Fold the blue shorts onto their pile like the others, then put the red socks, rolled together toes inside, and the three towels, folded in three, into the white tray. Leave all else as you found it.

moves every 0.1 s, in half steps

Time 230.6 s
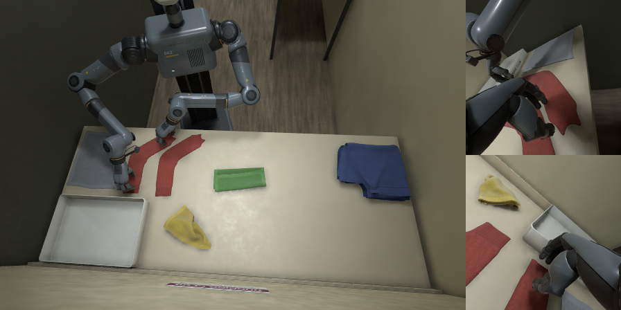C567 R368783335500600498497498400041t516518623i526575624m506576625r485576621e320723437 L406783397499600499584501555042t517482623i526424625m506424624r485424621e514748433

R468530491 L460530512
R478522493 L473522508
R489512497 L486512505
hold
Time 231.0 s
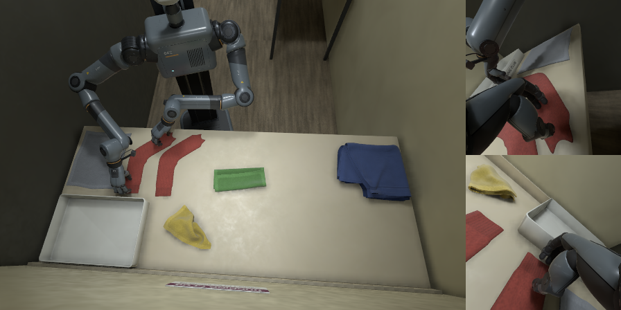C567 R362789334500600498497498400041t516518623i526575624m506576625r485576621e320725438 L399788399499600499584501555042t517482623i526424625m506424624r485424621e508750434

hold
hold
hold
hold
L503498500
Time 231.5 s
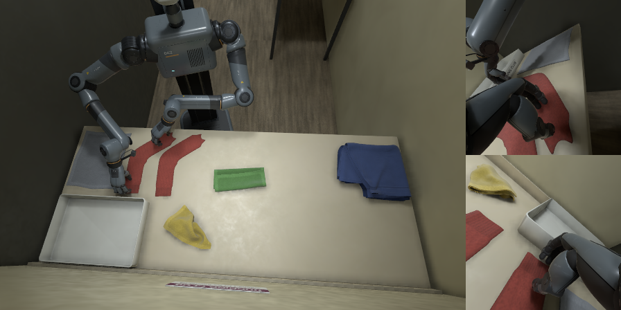C567 R362788334500600498497498400041t516518623i526575624m506576625r485576621e320725438 L399788399499600499584502555042t517482623i526424625m506424624r485424621e508750434

hold
L501500501500502500500
R499500501
hold
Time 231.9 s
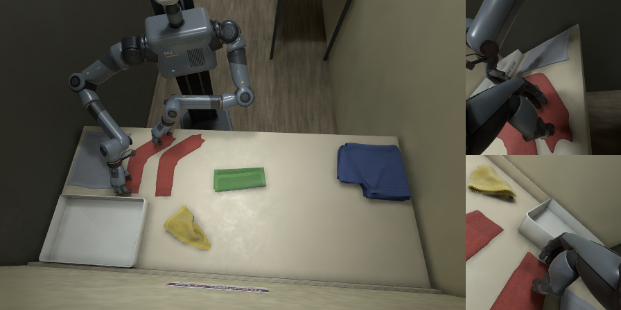C567 R362789334500600498497498400041t516518623i526575624m506576625r485576621e320725438 L400788399499600499584502554042t517482623i526424625m506424624r485424621e509750434

hold
R500508500 L500508500
R500516500 L500516500
R500520500 L500520500
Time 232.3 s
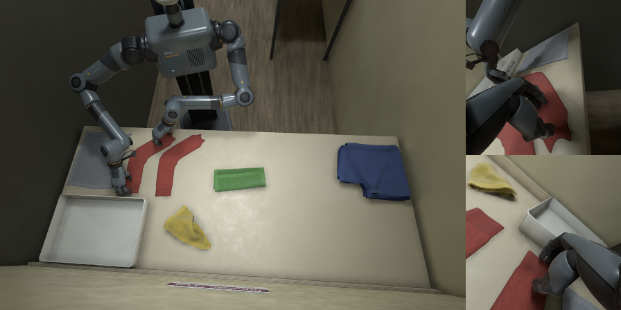C567 R362791334500600498497498400041t516518623i526575624m506576625r485576621e320726438 L400791399499600499584502554042t517482623i526424625m506424624r485424621e509751434

R501518499 L500520500
R500514500 L500514500
R503508500 L500508500
R503508500 L500506500
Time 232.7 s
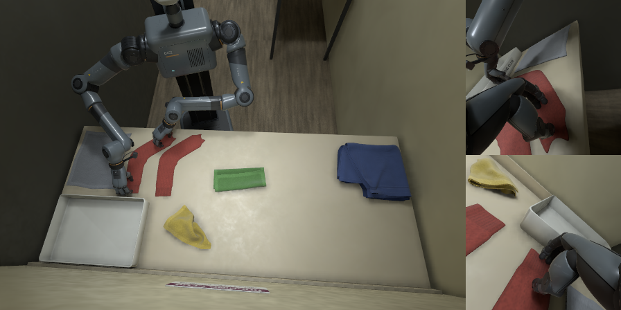C567 R362794334500600498497498400041t516518623i526575624m506576625r485576621e321728438 L400794399499600499584502554042t517482623i526424625m506424624r485424621e508752435

R500506500 L500506500
R500506500 L500506500
R500506500 L500506500
R500506500 L501508501
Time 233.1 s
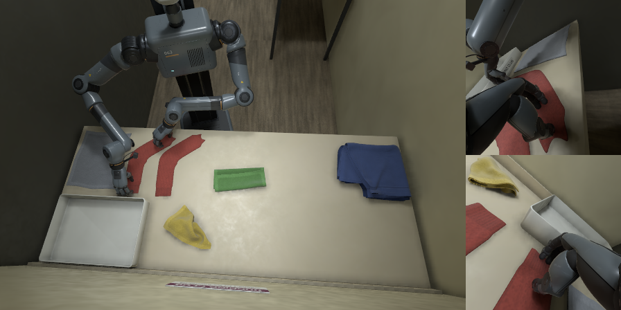C567 R362794334500600498497498400041t516518623i526575624m506576625r485576621e321729438 L400794399499600499584502554042t516482623i526424625m506424624r485424621e508752435

R500508500t501500500
Rm500501500 L501508499t501501500
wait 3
Lt502501501
Rt502500501
Ri500501501
hold
hold
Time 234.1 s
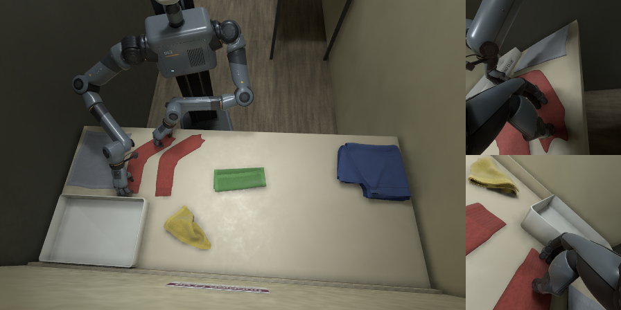C567 R362794334500600498497498400042t516518624i526576625m506576625r485576621e322729438 L400794399499600499584502554042t517482624i526424625m506424624r485424621e508752435

R500510500503500500500t502499500 L500508500502498496500
R499510499506500500500i500500499 L500508500503498494500
R499508499504500499500
L501506499501500499500
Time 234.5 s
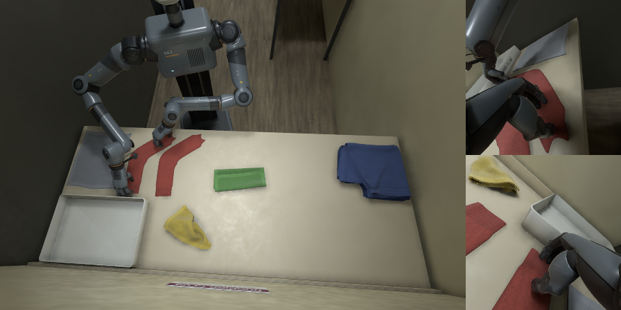C567 R363795334500600500497500400042t518517624i526576624m506576624r485576621e322728437 L399794399501600500584499555042t518483624i526424625m506424624r485424621e507752435

hold
L501508499
Lt500501500
R499508501t500500499i500501501 Lm500499501
hold
Rt499500500
Lt499500500
hold
Rt500502500i500498500m500498500r500498500 Lt499497499i500502500m500502500r500502500
R498508504t500505499i500496499m500499500r501494500 L499508499t500492499i500504500r501506500
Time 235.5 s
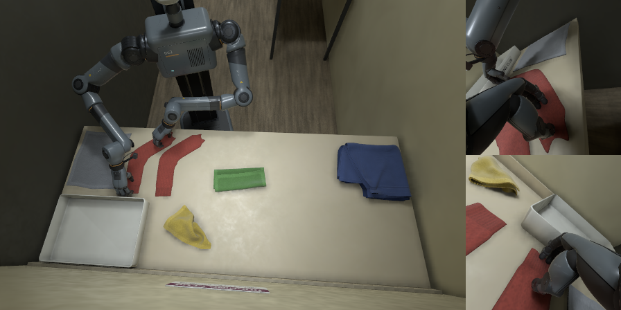C567 R363794334500600500497500400042t517517624i526576625m506576624r485576621e322728437 L399794399501600500584500554042t517483624i526424625m506424624r485424621e507752435

Rt501516497i499491498m500496499 Lt501482497i499509499m500505499
R497510506t502528492i499484496m500492498r500496500 L499508499t503472492i499516497m500508498r500504500
R498508507t503533488i498481495m500489497r500497500 L497508497t503468488i498520495m500511497r500504500
Rt503525490i499484496m500490498r500496500 L497506497i499516496m500510498r500505500
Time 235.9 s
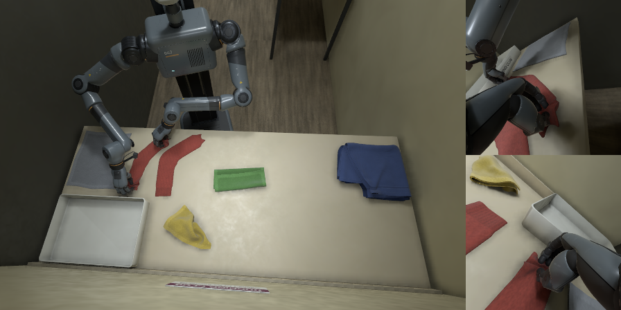C567 R362795335500600500497500400004t519543617i525560621m506567622r485570621e321728438 L399795399501600500584499555002t519455617i525439622m506434622r485431621e506752435

R498506504500502500500t501514495i499489497m500492499r501494500 L497504497500500500500t501490496m500507499r501506500
R500506506i499489497m500494500r501494500 L500506497t501493498m500505500r501506500
Rt501509497i499488497m500495500r501494500 L499506499t501494499r500505500
R500508506t501508498m500495500r500495500 L497508497i499510497m500504500r500505500
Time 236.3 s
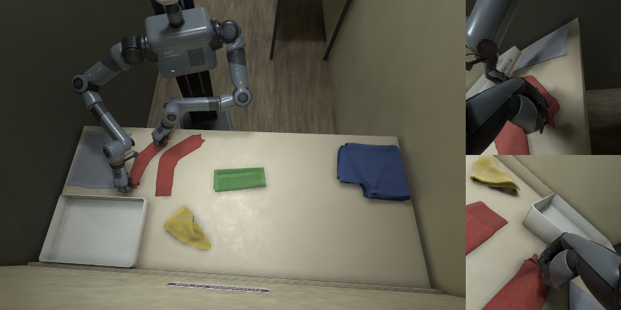C567 R363795336500600499496499400000t518548617i525559623m506561622r486562621e321728439 L398794399500600500584500555000t518453617i525439623m506440622r486438621e506752435

R498510507500500500500t502510496i499488496m500495499r500495500 L496508496t502491497i499512496m500505499
R498510507t502509497m500495499r500496500 L497508494500500500500t502488495i499514495m500506498r500503500
R498510507t502512494i499487495m500494498r500496500 Lt502485493i499516494m500506498
Rt503515493i499485494m500493498 L497508497t503483492i499518494m500507498r500502500
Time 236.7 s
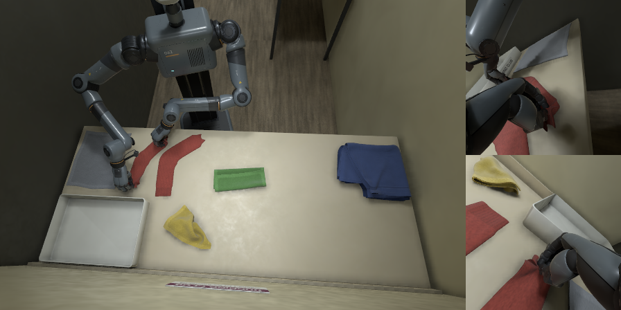C567 R363795337500600499497499400000t518549617i524556622m506558622r487557621e321728440 L397794398499600500584501554000t518453618i525439623m506442622r486442621e505752434

R498510504t503516492i499485494m500493498r500498500 L496508496i498519493
R498510507t504517491i499484493r500498500 Lt503481491r500502500
R498510507500500500500t504518490i499483493m500493497 L497508497t503480490i498520492m500507497r500502500
Rm500492497r500498500 Lr500502500
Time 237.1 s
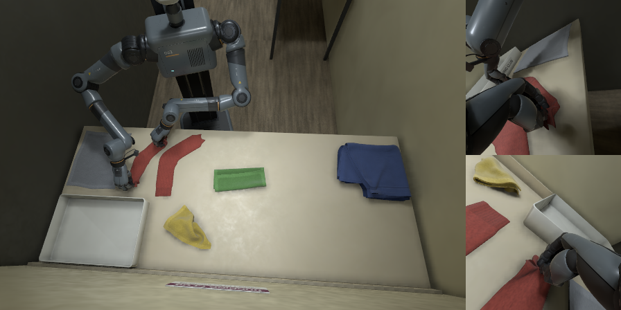C567 R363795337500600498497498400000t517550618i524556623m506556623r487555621e320728441 L397794398499600500584501554000t518452618i525439624m506443623r487444621e505752434

Ri499482493 L500508497i498521492m500508497
R497512503t504519490r500498500 L500508497t503480489i498522491r500501500
Rm500492497 Lt503479489r500501500
Rt505520489i499482491 Lm500508497r500502500
Rm500491496r500499500 Li498522491m500508496
Rt505521488i498481491 Lt503478488
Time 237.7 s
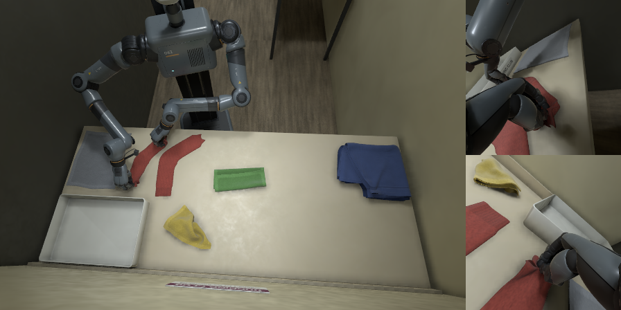C567 R363795337500600497497497400000t517549618i524555624m506555623r487552621e320728441 L396794397499600500584501554000t518452619i525439625m506445623r487447621e504752434

hold
Li498523490
Lm500505498
Rr500499500
hold
Lr500501500
R497510503 L500506497
R500504503 L500500497
R503494503 L502490496
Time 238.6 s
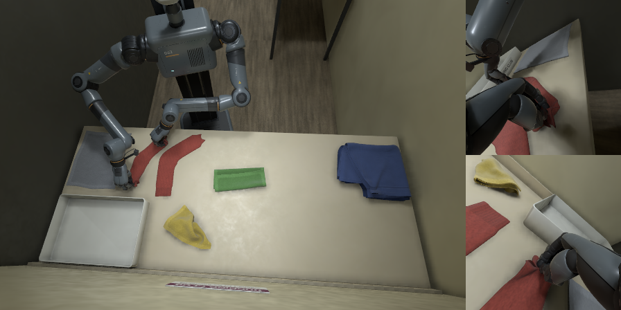C567 R363795338500600498497498400000t517549619i524555624m506555623r487551621e320728441 L396794397499600500584501554000t518452619i525439625m506448622r487448621e504751434

R507480502 L503476494500500500500
R510468502 L504466496
R512462505 L507462499t504478488
R512464505 L510464499
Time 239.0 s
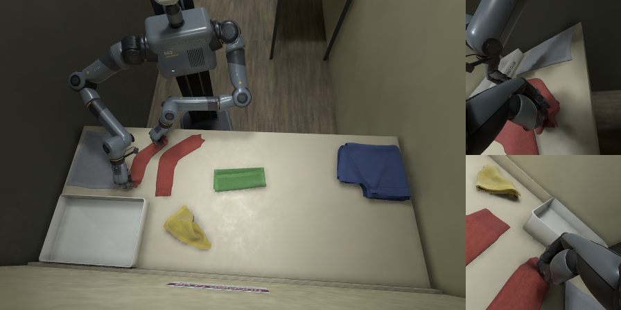C567 R365789338500600498497498400000t516550618i524554624m506555623r487551621e319725441 L397788397499600500584501554000t518452619i525439625m506448622r487448621e505750432

R514466504 L511468498
R518470505 L511470498i498524490m500506497
R521470505 L514470501
R522470507 L515470502
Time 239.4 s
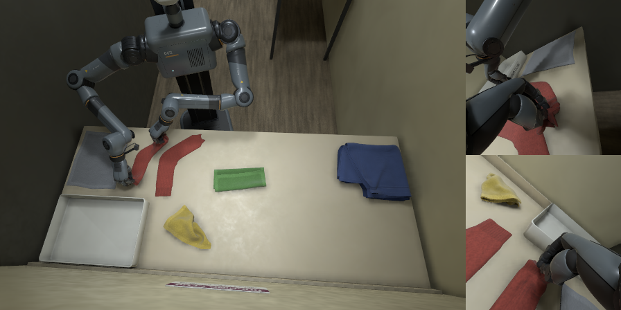C567 R368782339500600498497498400000t516550618i524554624m506555623r487551621e319722440 L400781396499600500584501554000t518452619i525439625m506448622r487448621e508748431

R522472510 L520474504
R525474510 L521474505
R525476510 L522476507
R528476510 L525478507
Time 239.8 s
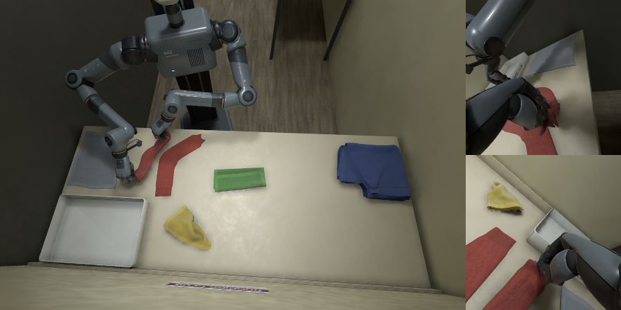C567 R373777341500600498497498400000t516550618i524554624m506555623r487551621e319721439 L404775397499600500584501554000t518452619i525439625m506448622r487448621e512746431

R528478510 L526480508
R528480513 L528480510
R529482514 L528482513
R530482513 L529484511
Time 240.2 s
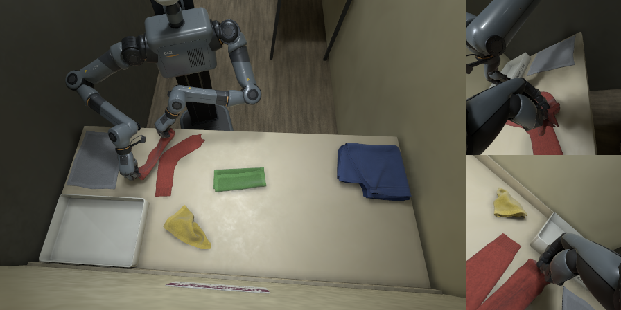C567 R380771343500600498496498400000t516550618i524554624m506555623r487551621e319721437 L410770399499600500584501554000t518452619i525439625m506448622r487448621e517745432

R530484513e505498488 L531486510
R529486511 L529488511
R522490510 L522492510
R515494508 L517494507t504477487
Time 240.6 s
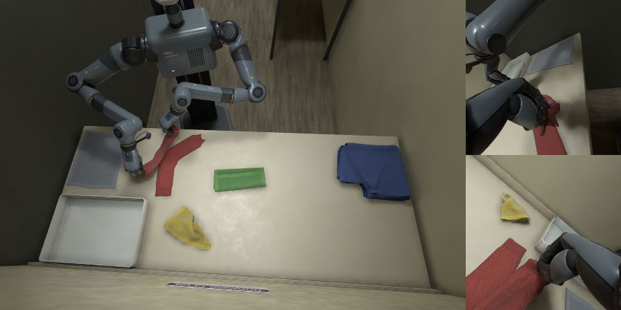C567 R386768346500600498496498400000t516550618i524554624m506555623r487551621e320721435 L417768401499600500584501554000t518452619i525439625m506448622r487448621e522745435

R508498503
Lr500501500
R500500500 Li498525490
hold
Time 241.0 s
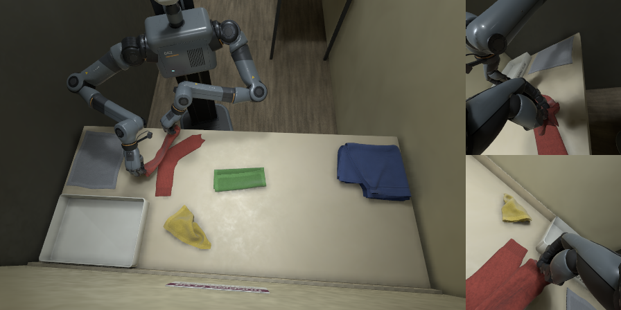C567 R387768346500600498496498400000t516550618i524554624m506555623r487551621e321722434 L418768402500600500584501554000t518452619i525439625m506448622r487449621e523745435

hold
Lt504476487i498525489m500506498
hold
Lr500501500
Li498526489m500506497
Lt504476486
Lt504475486
Lm500507497
hold
Lr500501500
Li498527488
hold
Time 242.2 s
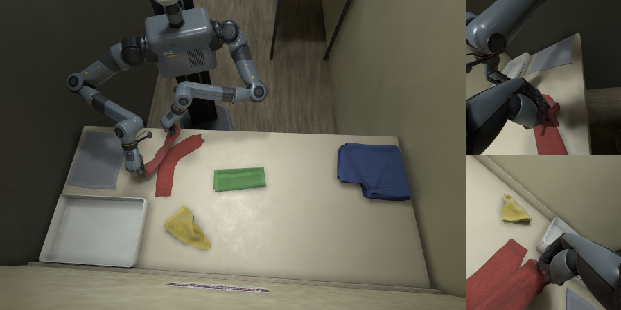C567 R387768346500600498496498400000t516550618i524554624m506555623r487551621e321722435 L418768402500600500584500554000t517452620i525439626m506449623r487451621e523745435

hold
R501506499 L501506499
R501514499 L503514500
R501522499 L501522501
R500526500 L500528500
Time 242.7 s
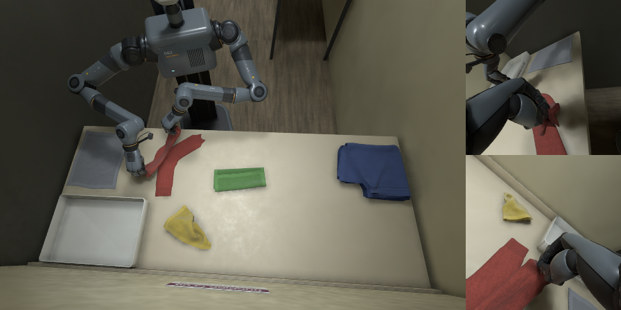C567 R387771346500600498497498400000t516550618i524554624m506555623r487551621e321723434 L418770402500600500584501554000t517452620i525439626m506449623r487451621e524745436

R503530500 L503532500
R504530499 L503532500
R506530497 L504532499
R504530496 L506532497
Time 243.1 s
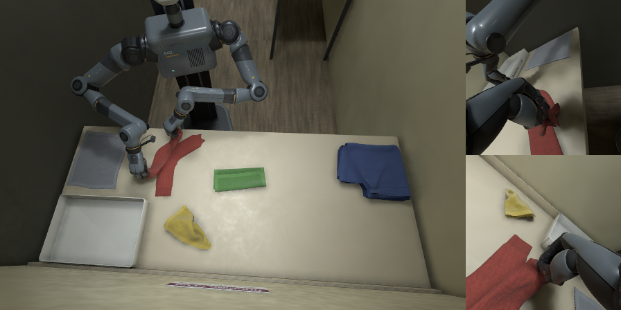C567 R388777346500600498497498400000t516550618i524554624m506555623r487551621e323727435 L418777401500600500584500554000t517452620i525439626m506449623r487451621e524748439

R509530495 L507530496
R513528494 L510528496
R518522490 L516524494
R522518488 L522518488e518492508
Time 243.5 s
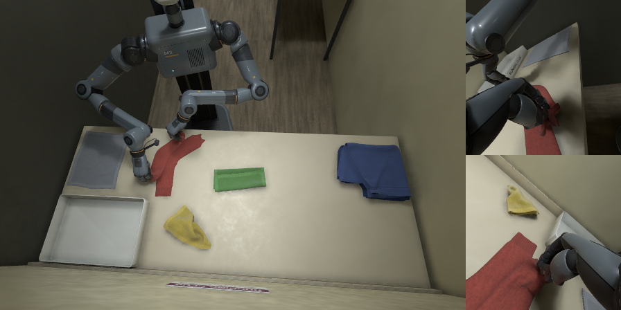C567 R390783344500600499497499400000t516550618i524554624m506555623r487551621e325732433 L421784400500600500584500554000t517452620i525439626m506449623r487451621e526749441

R525514489 L525514486
R525514489 L526514487
R523512487 L526514487
R525512486 L526512487
